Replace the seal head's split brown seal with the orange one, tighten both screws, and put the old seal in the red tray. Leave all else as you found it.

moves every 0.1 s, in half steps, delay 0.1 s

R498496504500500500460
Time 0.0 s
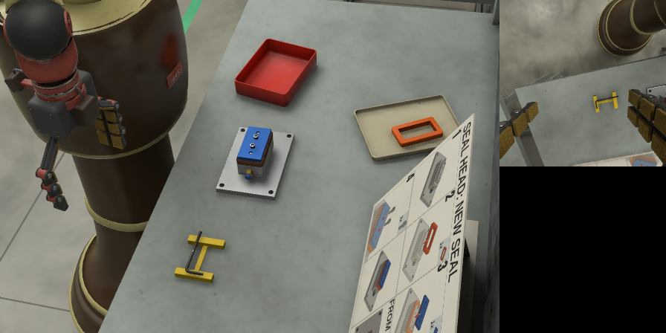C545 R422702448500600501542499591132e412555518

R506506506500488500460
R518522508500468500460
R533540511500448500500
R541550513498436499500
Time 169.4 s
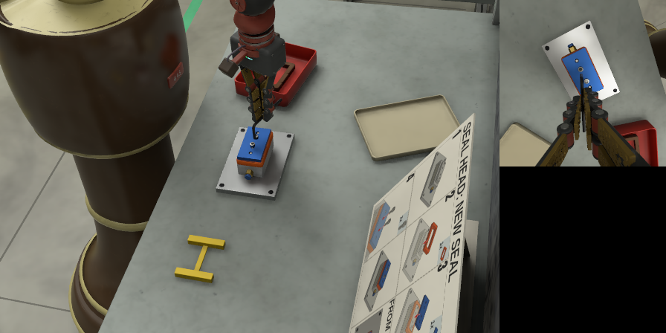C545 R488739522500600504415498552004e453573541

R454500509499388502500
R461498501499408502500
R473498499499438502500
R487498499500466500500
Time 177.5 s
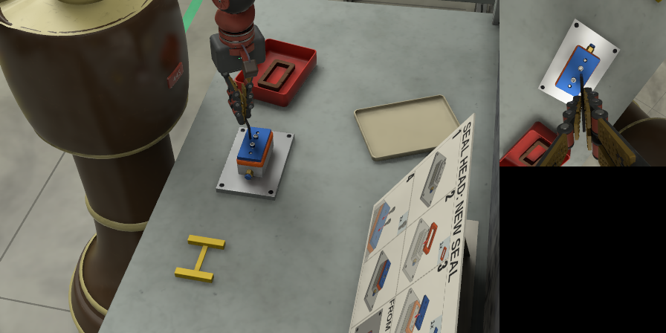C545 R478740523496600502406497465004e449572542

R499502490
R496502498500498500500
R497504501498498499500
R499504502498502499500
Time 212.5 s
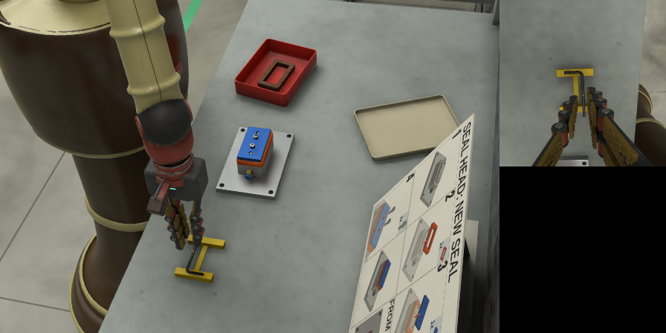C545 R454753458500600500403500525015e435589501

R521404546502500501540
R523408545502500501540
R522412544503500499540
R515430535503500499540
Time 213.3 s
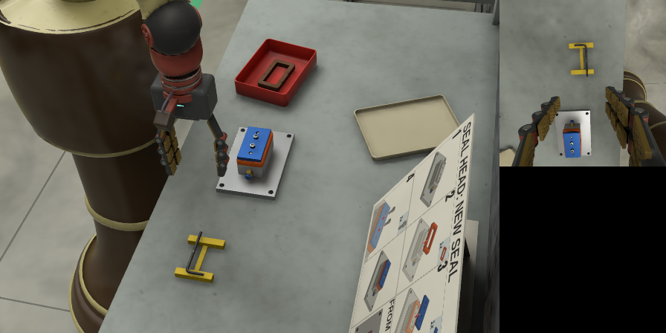C545 R461721471500600499403500525074e431566524

hold
R498496504
hold
R500496504
R501496507
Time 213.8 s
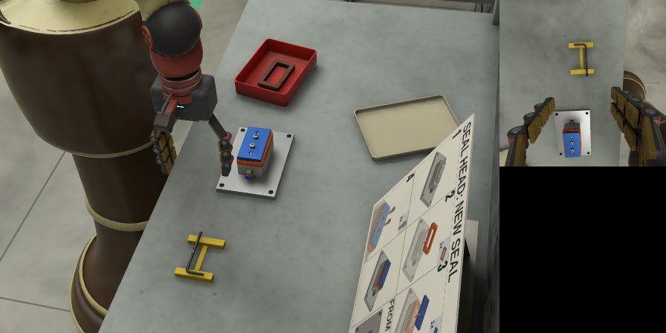C545 R461722471500600500403500525090e431566523

hold
hold
hold
hold
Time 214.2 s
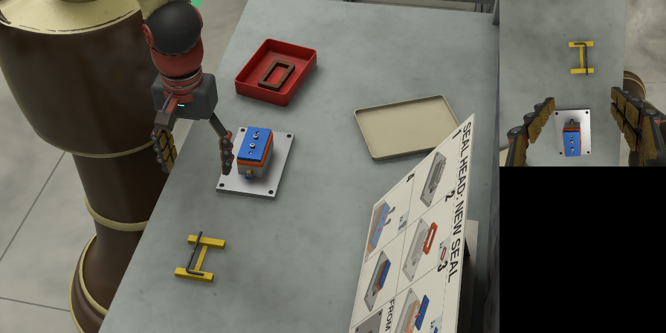C545 R461722472500600500403500525090e431566524

hold
hold
hold
hold
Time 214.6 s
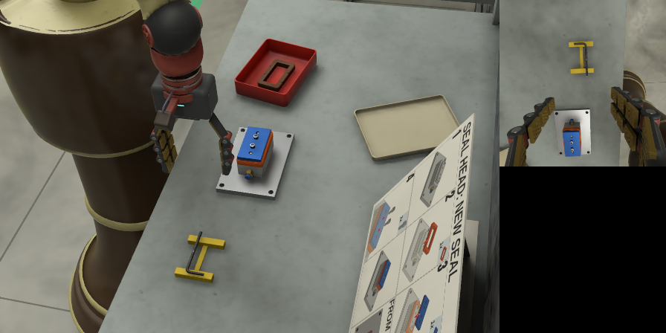C545 R461722472500600500403500525090e431566524

hold
hold
hold
hold
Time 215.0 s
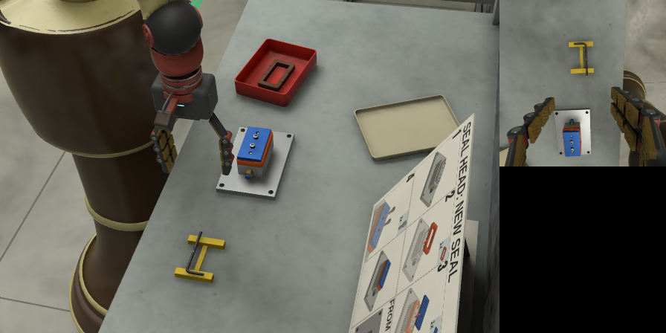C545 R461722472500600500403500525090e431566524

done
